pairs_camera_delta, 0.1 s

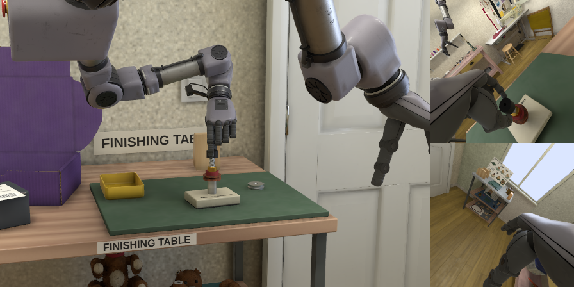R 298 49 1028, 0 98 20, 96 -5 27, 96, tips 15 -12 123, 26 105 124, 5 106 125, -16 106 122, -40 102 103. L -3 20 1756, 0 98 18, -2 -18 98, 21, tips 15 -22 124, 23 -71 125, 5 -44 74, -11 -40 66, -27 -38 59. Base. Camera 524, 0 -98 -20

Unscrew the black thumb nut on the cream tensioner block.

R: position x=+0 y=+0 z=+0 | L: position x=+0 y=+1 z=+0 rotation rx=+0.0 ry=-1.5 rz=-0.3 grip=-6 thumb thumb_x=+0 thumb_y=-4 thumb_z=+0 index index_x=+0 index_y=+4 index_z=+0 middle middle_x=+0 middle_y=+0 middle_z=-1 ring ring_x=+0 ring_y=+0 ring_z=+0 little little_x=+0 little_y=+0 little_z=-1 | base forward=+0 left=+0 turn_left=+0.0
